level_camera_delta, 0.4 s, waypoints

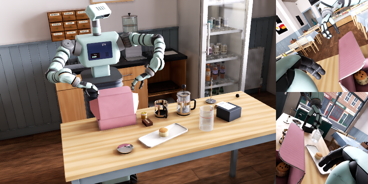R -311 640 1564, 27 93 25, 94 -20 -27, 51, tips 13 8 105, 18 71 105, 3 71 106. L -45 640 1636, -36 93 8, 69 21 69, 51, tips 13 -8 104, 18 -71 105, 4 -71 105. Base. Camera 897, -2 38 93, 100 6 0

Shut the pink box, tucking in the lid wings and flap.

R514538504498480496504t500498500i500503500m500502500 L485538506494489504504t500500500i500498500m500498500 B500500500
